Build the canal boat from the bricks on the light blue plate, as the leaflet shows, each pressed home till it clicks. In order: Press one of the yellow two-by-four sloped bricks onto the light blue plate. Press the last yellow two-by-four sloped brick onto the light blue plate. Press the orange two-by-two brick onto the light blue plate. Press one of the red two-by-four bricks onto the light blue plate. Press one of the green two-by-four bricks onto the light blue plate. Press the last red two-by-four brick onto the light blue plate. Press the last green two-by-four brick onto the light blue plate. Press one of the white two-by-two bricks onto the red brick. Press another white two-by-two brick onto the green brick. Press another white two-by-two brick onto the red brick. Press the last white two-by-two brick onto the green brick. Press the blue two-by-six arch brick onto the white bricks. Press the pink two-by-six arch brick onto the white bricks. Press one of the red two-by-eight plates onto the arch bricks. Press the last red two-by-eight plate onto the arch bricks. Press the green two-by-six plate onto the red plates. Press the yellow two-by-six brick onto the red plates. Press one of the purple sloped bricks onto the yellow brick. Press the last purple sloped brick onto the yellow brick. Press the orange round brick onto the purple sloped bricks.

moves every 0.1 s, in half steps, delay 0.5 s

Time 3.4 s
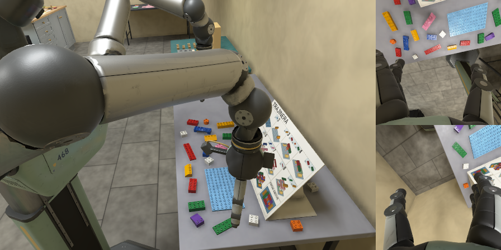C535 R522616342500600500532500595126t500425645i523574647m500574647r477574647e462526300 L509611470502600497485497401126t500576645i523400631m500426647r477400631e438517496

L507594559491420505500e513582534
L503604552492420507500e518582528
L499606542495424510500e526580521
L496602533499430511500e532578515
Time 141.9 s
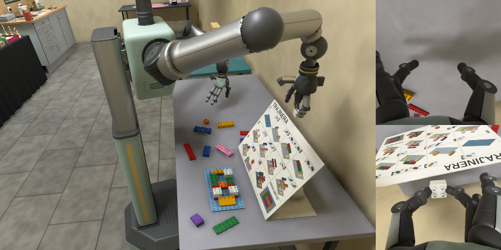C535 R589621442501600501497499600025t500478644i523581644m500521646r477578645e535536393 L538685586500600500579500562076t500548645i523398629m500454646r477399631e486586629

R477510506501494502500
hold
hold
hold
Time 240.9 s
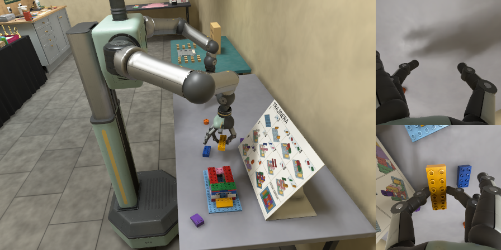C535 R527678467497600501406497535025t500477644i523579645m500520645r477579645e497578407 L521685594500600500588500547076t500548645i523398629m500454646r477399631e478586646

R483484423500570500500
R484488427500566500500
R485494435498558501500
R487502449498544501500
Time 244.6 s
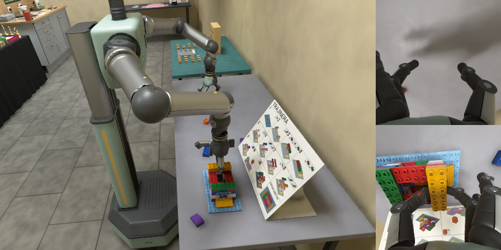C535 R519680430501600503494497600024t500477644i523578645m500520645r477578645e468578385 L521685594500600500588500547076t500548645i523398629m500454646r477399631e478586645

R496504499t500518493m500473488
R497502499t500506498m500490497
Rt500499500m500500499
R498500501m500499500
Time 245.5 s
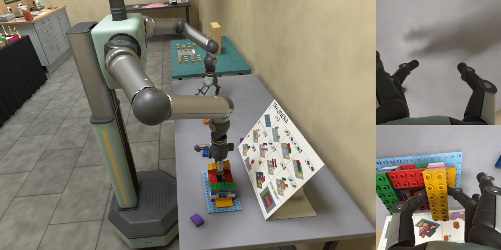C535 R518683430500600503494497600021t500479643i523578645m500518644r477578645e468579385 L521685594500600500588500547076t500548645i523398629m500454646r477399631e478586645

R498498501t500490501i500514492m500513502r500514492
Rt500495501i500513491m500507501r500513491
Ri500511492m500501501r500511492
Ri500510492r500510492
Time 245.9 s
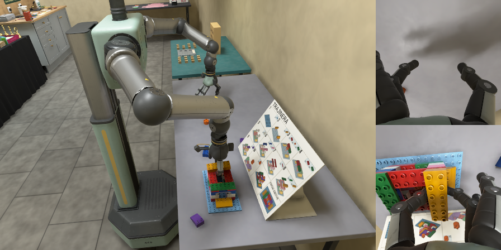C535 R518683430499600503494497600024t500477644i523578645m500519644r477578645e468579385 L521685594500600500588500547076t500548645i523398629m500454646r477399631e478586645

R498496501
Ri500502498r500502498
Ri500504496r500504496
Ri500504496r500504496
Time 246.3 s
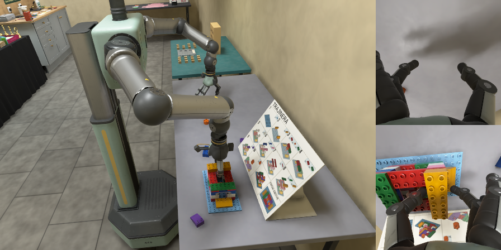C535 R518683430499600503494497600046t500468645i523594636m500532646r477594636e468579385 L521685594500600500588500547076t500548645i523398629m500454646r477399631e478586646

hold
R498494501
R498466501
R498440501500502500500t500501500m500498500
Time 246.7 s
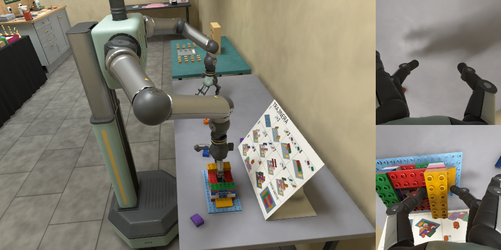C535 R518683430499600503494497600045t500468645i523599632m500531647r477599632e468579385 L521685594500600500588500547076t500548645i523398629m500454646r477399631e478586646

R499444503496518501500t500505500i500504496m500495500r500504496e502482499
R501466502494536500500m500495500e512486504
R503484503496554499500t500505500m500495500
R502496499498566501500m500495499
R500500500500570500500t500510497i500502498m500484495r500502498
R498500501500572500500t500501500i500504496m500499500r500504496
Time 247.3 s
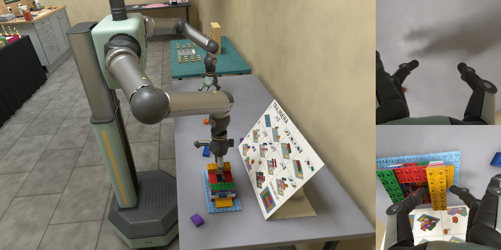C535 R518674430500600503497497600044t500468645i523599633m500530647r477599633e467576384 L521685594500600500588500547076t500548645i523398629m500454646r477399631e478585645

R498498501500572500500i500504496m500504501r500504496
R498498501500570500500i500507494r500507494
R498500501500570500500
R498500501500566500500i500504496r500504496
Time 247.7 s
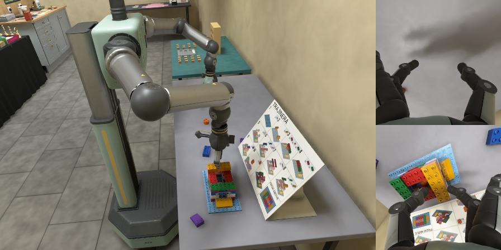C535 R519672430500600500538500592032t500473645i523598633m500523646r477598633e467575385 L521685594500600500588500547076t500548645i523398629m500454646r477399631e478585645

R496500501500542500500e508498504
hold
R498504501
R498514501500500500500
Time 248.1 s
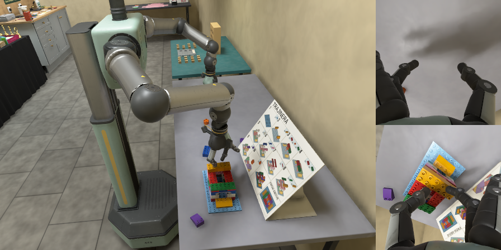C535 R519672430500600500581500559031t500475645i523600632m500523646r477600632e467576385 L521685594500600500588500547076t500548645i523398629m500454646r477399631e478585646

R494520500
R491524499
R487532498
R486536496t500504499i500498502m500493499r500498502
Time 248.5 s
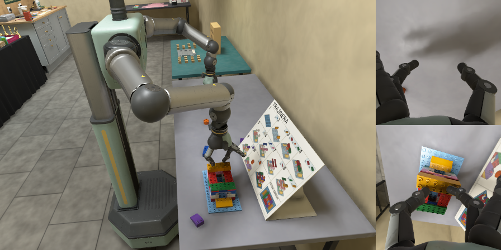C535 R519672430500600500593500537032t500474645i523602629m500524646r477602629e467576385 L521685594500600500588500547076t500548645i523398629m500454646r477399631e478585645

R489536497t500508498i500496504m500484496r500496504
R489534497t500514497i500494505m500474492r500494505
R501518502t500514497i500494505m500472489r500494505
R503506501t500512498i500495504m500474490r500495504
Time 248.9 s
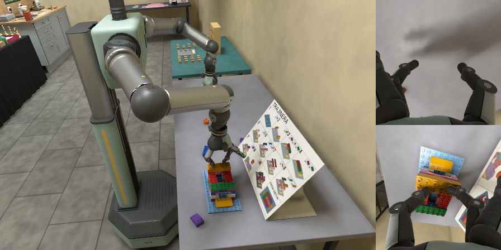C535 R519674430500600500593500537032t500475644i523602629m500525646r477602629e467577385 L521685594500600500588500547076t500548645i523398629m500454646r477399631e478585645

R502490499t500503500i500499501m500488495r500499501
R500478500t500496502i500504497m500503501r500504497
R499478503t500491503i500507494m500513504r500507494
Rt500489503m500518505
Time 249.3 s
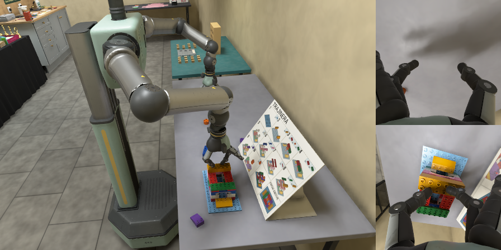C535 R518675430499600500593501537013t500484640i523597634m500515643r477597634e468577385 L521685594500600500588500547076t500548645i523398629m500454646r477399631e478586645

Rm500512503
Ri500504497r500503497
Rr500504496
Ri500502498
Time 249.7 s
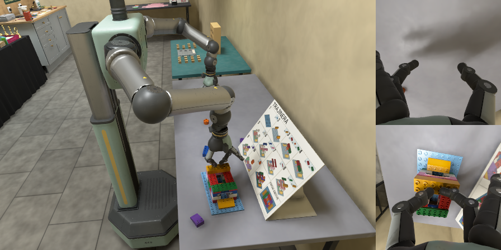C535 R519673430500600500593500537011t500482642i523598633m500511642r477598633e467576385 L521685593500600500588500547076t500548645i523398629m500454646r477399631e478585646

R499490511497496499500t500496500m500503500
R503478527496488499500t500495500m500505500
R511476558495478497500e553484527
R518484591493470498500e591468552
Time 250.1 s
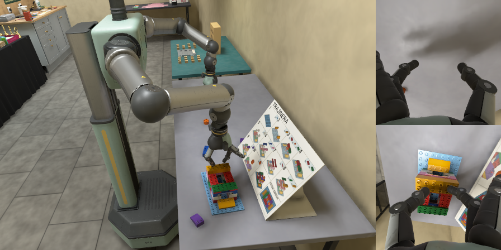C535 R519673430500600500593500537035t500473645i523601630m500526647r477600632e467576385 L521685594500600500588500547076t500548645i523398629m500454646r477399631e478585646

R527496611491466499500e616464577
R534510620491464497500e620468601 Le503498497
R536522621491464497500e615478616
R537526616492466496500e596500618
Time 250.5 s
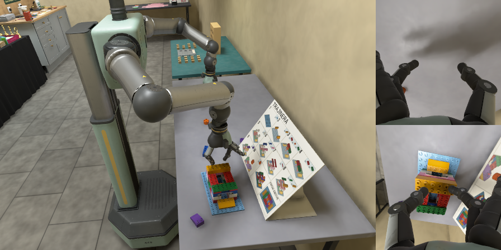C535 R520670434500600499590500543042t500469645i523602629m500529647r477600632e473575387 L521685593500600500588500547076t500548645i523398629m500454646r477399631e478586646

R541528615494470496500e579512617
R544530614494470494500e568518623
R554528606496472493500e552520618 Le503500497
R566530598496474495500e540524613 Le503500497
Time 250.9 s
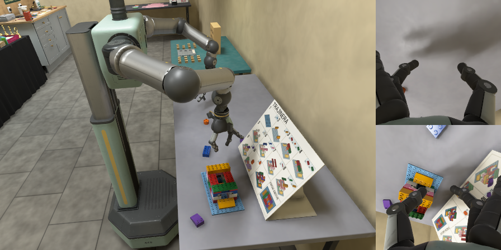C535 R526671458503600492576502565045t500468645i523602629m500531647r477600632e498568408 L521685594500600500588500547076t500548645i523398629m500454646r477399631e478585645

R578526582496478495500e529524606
R585526558498480494500e518530585
R573524535499484496500
R545526515499490498500
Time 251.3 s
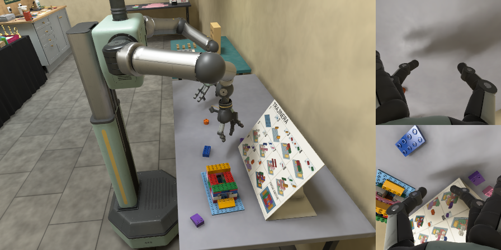C535 R537677483509599488559504580045t500468645i523602629m500531647r477600632e512571434 L521685594500600500588500547076t500548645i523398629m500454646r477399631e478586646

R520520504501496497500
R506510498501498497500
hold
R497498499
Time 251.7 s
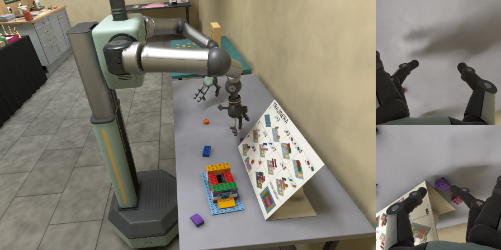C535 R556684500513598487545506589045t500468645i523602629m500531647r477600632e517577453 L521685594500600500588500547076t500548645i523398629m500454646r477399631e478585646

hold
hold
hold
R499498496
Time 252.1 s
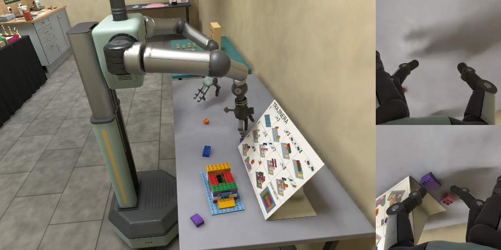C535 R559687501515598487542505590045t500468645i523602629m500531647r477600632e517579455 L521685594500600500588500547076t500548645i523398629m500454646r477399631e478585646

hold
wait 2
R498510494
R499522490
R499524490
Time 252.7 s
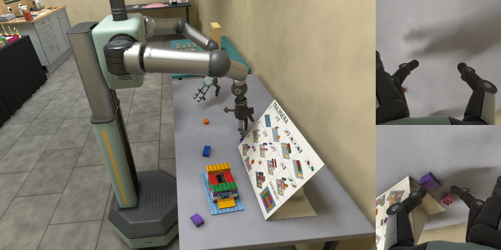C535 R559687500515598487543505590045t500468645i523602629m500531647r477600632e517579455 L521685594500600500588500547076t500548645i523398629m500454646r477399631e478585646

R498518494
R497514499
R498510501
R497506511
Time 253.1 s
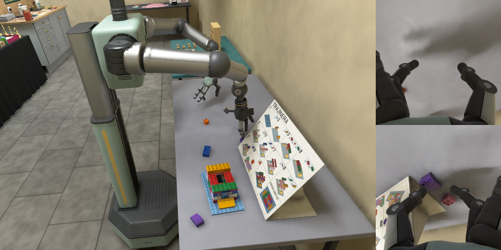C535 R559690500515598487543505590045t500468645i523602629m500531647r477600632e517580455 L521685594500600500588500547076t500548645i523398629m500454646r477399631e478585646

R496504520
R494504527
R494504527
R493504530
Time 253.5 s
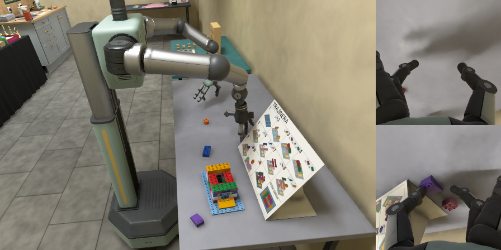C535 R559693499515598487543505590046t500467645i523602629m500531647r477600632e516582455 L521685594500600500588500547076t500548645i523398629m500454646r477399631e478585646

R494504527
R495504529t500502501
R496502527t500503501
R496494518
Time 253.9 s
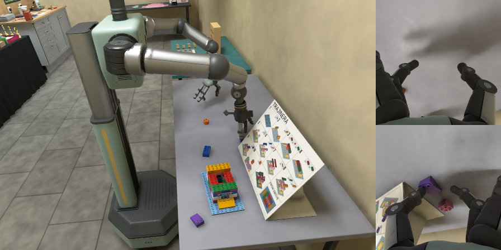C535 R559693504515598487543506590047t500466645i523602629m500531647r477600632e517583460 L521685594500600500588500547076t500548645i523398629m500454646r477399631e478585646

R496486506t500504500
R497478499
R499474496502498499500t500500499
R498482494503490503500
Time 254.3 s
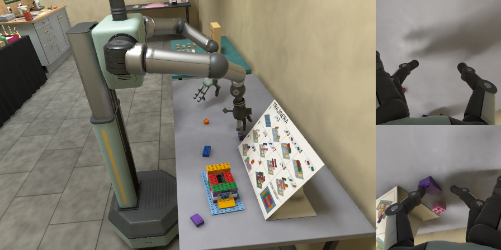C535 R558693510515598487542506590047t500466645i523602629m500531647r477600632e517584465 L521685594500600500588500547076t500548645i523398629m500454646r477399631e478585646

R497492491506478506500e503488482
R498498488507474508500t500499500e499488477
R500498487507474508500e500492481
R501500489508472510500
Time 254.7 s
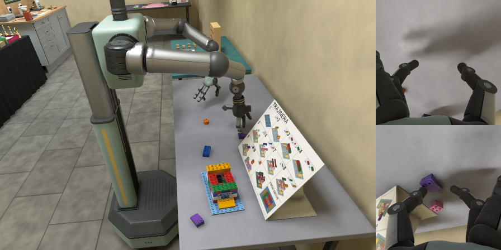C535 R558689511515598488542505591044t500469645i523602629m500531647r477600632e517582464 L521685594500600500588500547076t500548645i523398629m500454646r477399631e478585646

R500500487508472510500
R500498487508472510500
R498500488507474508500
R498498488507474508500
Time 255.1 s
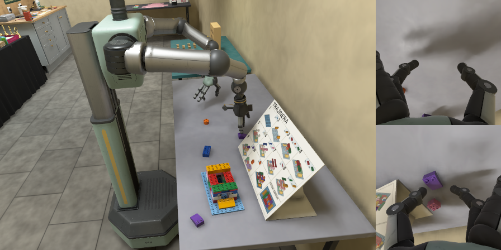C535 R558688509511599494525503597045t500468645i523602629m500531647r477600632e517579459 L521685594500600500588500547076t500548645i523398629m500454646r477399631e478585646

R499498490507474508500
R500498494504484505500
hold
hold
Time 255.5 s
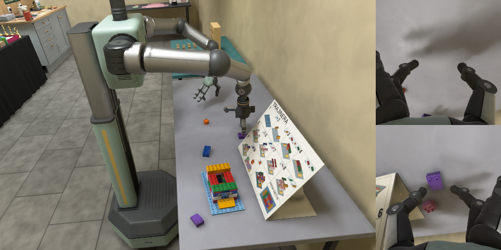C535 R558689507504600501504499600045t500468645i523602629m500531647r477600632e517578455 L521685594500600500588500547076t500548645i523398629m500454646r477399631e478585646

R497518499500506500500
R497536499500508500500t500502500m500498500r500503498
R497540497t500505500m500495500
R499530498t500508500m500491500
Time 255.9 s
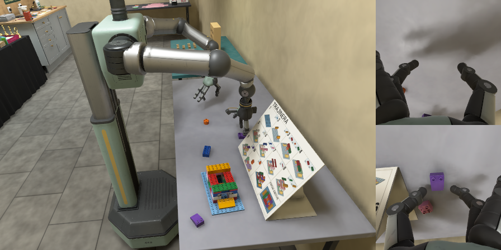C535 R559688506500600504492496600045t500468645i523602629m500531647r477600632e517578454 L521685594500600500588500547076t500548645i523398629m500454646r477399631e478585646

R497516499t500511500m500489500
Rt500502500m500496499
Rt500511497i500497503m500484495r500497503
Rt500520492i500494505m500470486r500494505
